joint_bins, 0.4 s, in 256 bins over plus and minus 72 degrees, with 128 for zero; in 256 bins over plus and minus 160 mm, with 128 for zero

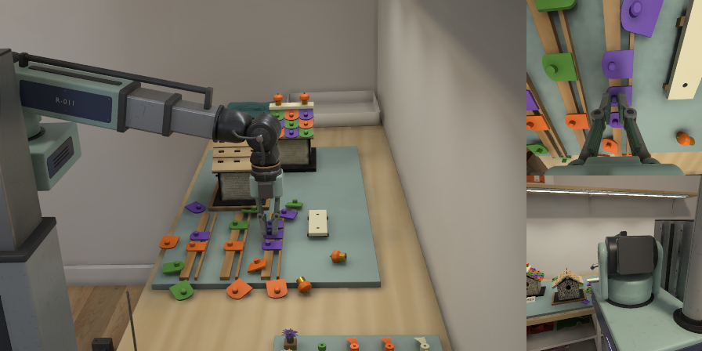R joints 97 79 80 80 0 -79 -97, -27 -604 45, 0 0 -100, -1 -100 0, 11. Torso joints 700. Base. Camera -1458 -717 730, 93 8 -36, 6 -100 -5

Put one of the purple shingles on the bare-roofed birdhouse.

127 132 126 126 127 124 133 0 128 128 128 128
